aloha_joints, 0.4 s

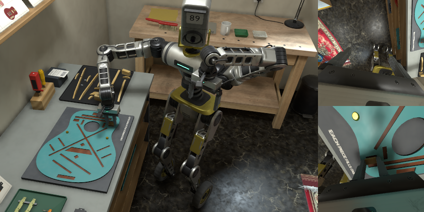R joints 75 53 -94 103 -98 79 20, 412 -243 43, -8 1 -100, 51 -86 -4, 31. L joints -11 135 39 104 138 -97 37, 341 265 425, 0 0 -100, 0 -100 0, 110. Torso joints 438. Base. Camera 1200 730 1181, -60 -48 -64, -65 76 3
[-0.186, 2.352, 0.675, 1.807, 2.413, -1.692, 0.643, 1.00, 1.315, 0.930, -1.641, 1.791, -1.719, 1.383, 0.346, 0.28, 0.438, 0.000, 0.000, 0.000]

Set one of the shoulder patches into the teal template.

[-0.186, 2.351, 0.675, 1.807, 2.413, -1.692, 0.643, 1.00, 1.304, 0.928, -1.645, 1.779, -1.728, 1.370, 0.337, 0.01, 0.438, 0.000, 0.000, 0.000]
